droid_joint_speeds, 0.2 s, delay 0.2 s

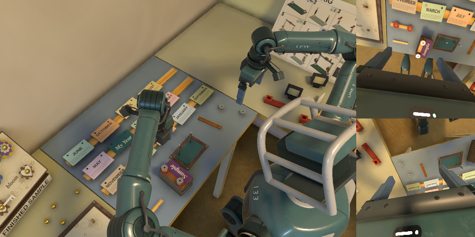R joints -10 133 40 112 -42 93 -137, 331 -254 249, 0 0 -100, 0 100 0, 110. L joints 132 29 -105 91 -54 97 -121, 427 116 236, 0 0 -100, 0 -100 0, 110. Torso joints 249. Base. Camera 63 494 1055, 37 -49 -79, -78 -63 3

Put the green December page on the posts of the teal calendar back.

[0.01, 0.00, 0.00, 0.01, 0.01, 0.00, 0.01, 0.00, 0.01, 0.01, 0.00, 0.02, 0.00, 0.00, 0.01, 0.00, 0.000, 0.197, -0.087, 0.03]
